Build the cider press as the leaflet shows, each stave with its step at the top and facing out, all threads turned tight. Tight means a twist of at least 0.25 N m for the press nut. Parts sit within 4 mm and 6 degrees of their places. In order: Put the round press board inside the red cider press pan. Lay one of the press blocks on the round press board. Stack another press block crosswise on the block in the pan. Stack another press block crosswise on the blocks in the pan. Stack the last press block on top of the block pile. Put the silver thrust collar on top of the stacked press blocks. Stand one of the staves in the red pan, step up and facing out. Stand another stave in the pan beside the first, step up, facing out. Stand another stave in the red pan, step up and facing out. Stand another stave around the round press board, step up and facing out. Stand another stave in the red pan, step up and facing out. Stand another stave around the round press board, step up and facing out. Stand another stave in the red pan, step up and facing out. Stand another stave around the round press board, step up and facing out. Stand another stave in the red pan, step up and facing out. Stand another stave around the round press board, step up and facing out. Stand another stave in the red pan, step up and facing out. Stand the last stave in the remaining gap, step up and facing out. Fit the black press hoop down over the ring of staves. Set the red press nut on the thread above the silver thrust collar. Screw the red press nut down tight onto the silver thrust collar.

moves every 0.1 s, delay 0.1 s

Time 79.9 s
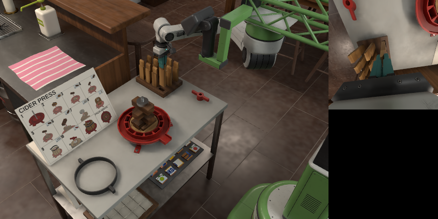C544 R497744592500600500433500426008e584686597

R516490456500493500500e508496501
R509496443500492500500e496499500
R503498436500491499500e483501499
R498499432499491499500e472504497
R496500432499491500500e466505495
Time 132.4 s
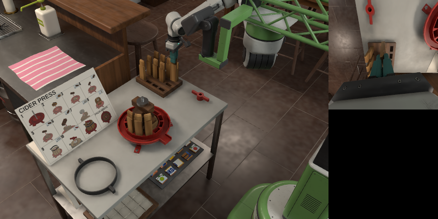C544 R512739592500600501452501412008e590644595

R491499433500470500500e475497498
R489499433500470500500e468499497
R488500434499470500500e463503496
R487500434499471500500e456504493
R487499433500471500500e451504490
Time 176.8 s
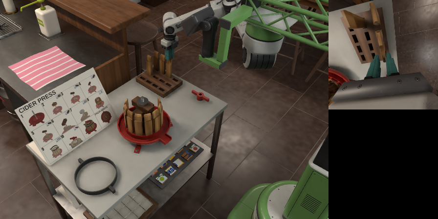C544 R506756624500600499568501573020e582664598

R500507500e499504500
R500503500
hold
hold
hold
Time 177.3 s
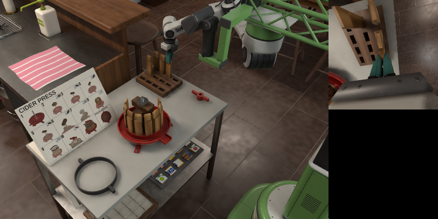C544 R506760624500600499568500573009e581666598

hold
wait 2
R501493500
R501485500
R500471499
R497459496500501500500e504474498
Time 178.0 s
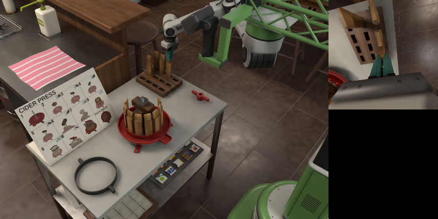C544 R506756624500600499568500573008e582665598

R494452489500505500500e502467496
R489452480500510500500e498468495
R483464468500516500500e492472494
R477478457500521500500e484477493
R472491448500525499500e477485493
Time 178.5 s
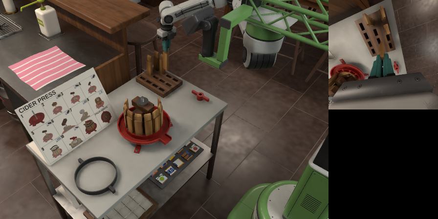C544 R501734613499600500580500560008e582649596

R470498444500528500500e470489492
R469502442500529500500e468492491
R470503442500529500500e465494489
R469504442499529500500e463495487
R470506442499529500500e461498485
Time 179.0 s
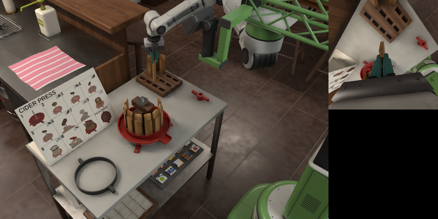C544 R485734583500600500599500513008e566643591

R470506442500529500500e459500483
R469506443500528500500e458501480
R469506443500528500500e458502477
R470506444500528500500e458504474
R473505449500526500500e463503474
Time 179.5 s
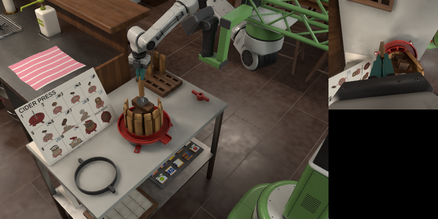C544 R468737552500600500592500462008e544643581

R477505456500522501500
R483504467500517501500
R489502478500512500500
R494501488500506500500
R496500493500503500500
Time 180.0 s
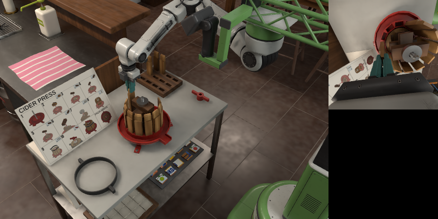C544 R459740533500600500575500434008e529646570

hold
hold
hold
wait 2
R501505500500500501500
R501510500e499503500
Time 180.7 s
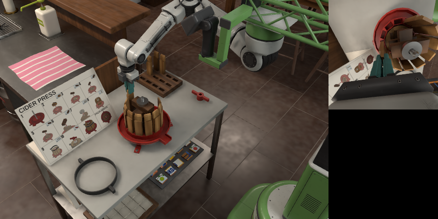C544 R458740532500600500574500433008e528646569

R501514500e498506500
R500515500e497509500
R500516500e497510500
R500515499e498508500
R500511499
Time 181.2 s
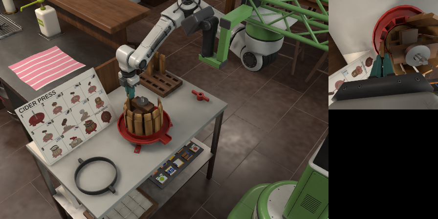C544 R458748532499600500574500433008e526650569

R500507500
R500503500
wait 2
R500500500500500500510
R500500500500500500509
hold
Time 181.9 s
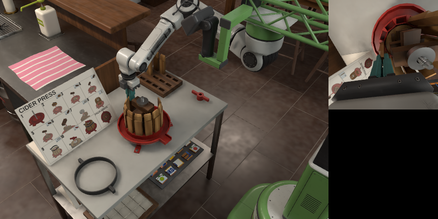C544 R458751532499600500574501433008e526652569

hold
hold
hold
R501496500
R501490500
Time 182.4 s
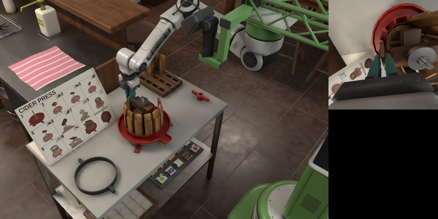C544 R458751532499600500574501433017e526652569

R500482502500501500500
R501476504500502500500e507484502
R503478514500506500500e511483505
R506485529500513500500e516486510
R509494545500521500503
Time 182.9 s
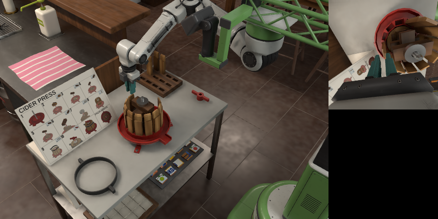C544 R459741537499600500569501428017e529646570

R511501557500527500500
R513506563500529500500e524503520
R513508565500530500500e522503517
R513508566500531500503e519505515
R514509567500531499500e517507513
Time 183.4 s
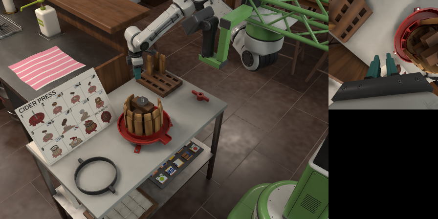C544 R465743568499600500526501403020e541645580

R513509567500530500500e515510512
R513508566500530500500e512514511
R513508565500531500500e509516509
R513509566500531500500e506519507
R512508562500529500500e501520504
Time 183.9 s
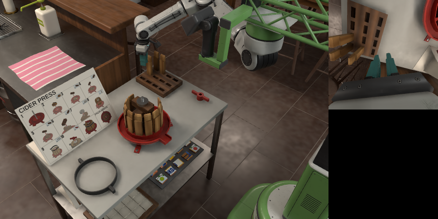C544 R472747604500600500469500405020e548652586

R512507556501526500500e497521503
R509505545501521500500e493519500
R507504533501515500500
R503503520501509500500
R502501511500505500500
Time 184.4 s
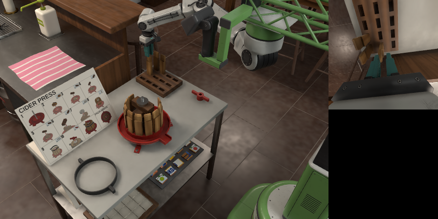C544 R477751628500600500435500424020e547662587

R500500505500502500500
hold
R500499500
hold
hold
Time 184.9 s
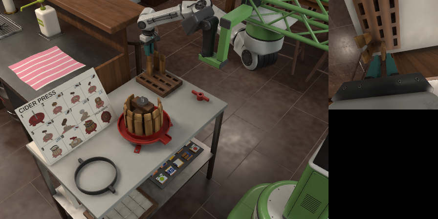C544 R477751630500600500432500426020e545664586

hold
R500506500
R500512501
R500517501
R500519501500500500480
R500514500
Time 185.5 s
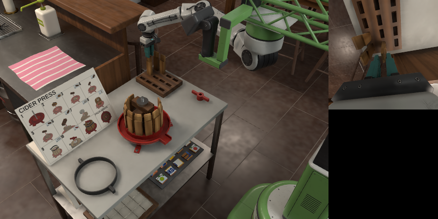C544 R477755631500600500432500426020e545668586

R500508499
R500502500
hold
hold
hold
